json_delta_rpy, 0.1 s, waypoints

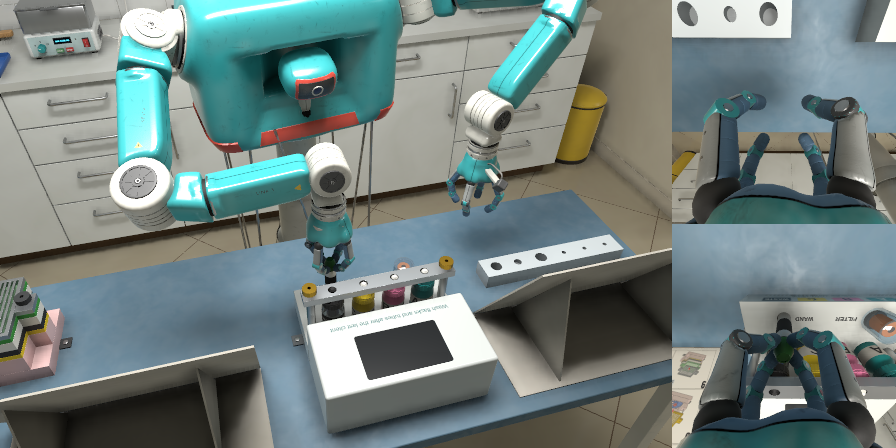R 392 -71 132, 1 -1 -100, 80 59 0, 12, tips 0 -13 120, 13 0 119, 0 13 120, -13 0 120. L 339 279 130, 0 0 -100, 60 -80 -1, 55, tips 0 34 123, 34 0 123, 0 -34 123, -34 0 124. Base. Camera 1054 -320 838, -71 28 -65, 39 92 -2

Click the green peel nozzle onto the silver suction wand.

{"right": {"position": {"x": -0.5, "y": 0.4, "z": 5.0}, "rotation": {"roll": 0.1, "pitch": -0.1, "yaw": 0.0}, "grip": 0.00, "thumb": {"thumb_x": 0.0, "thumb_y": 25.5, "thumb_z": -18.7}, "index": {"index_x": -33.9, "index_y": 0.0, "index_z": -29.5}, "middle": {"middle_x": 0.0, "middle_y": -33.9, "middle_z": -28.7}, "ring": {"ring_x": 34.2, "ring_y": 0.0, "ring_z": -29.5}}, "left": {"position": {"x": -0.7, "y": 0.1, "z": 0.5}, "rotation": {"roll": 0.0, "pitch": -0.1, "yaw": 0.0}, "thumb": {"thumb_x": 0.0, "thumb_y": -0.3, "thumb_z": 0.5}, "index": {"index_x": 0.1, "index_y": 0.0, "index_z": 0.5}, "middle": {"middle_x": 0.0, "middle_y": -0.2, "middle_z": 0.0}, "ring": {"ring_x": -0.2, "ring_y": 0.0, "ring_z": 0.0}}, "base": {"forward": -0.8, "left": 0.0, "turn_left": 0.0}}
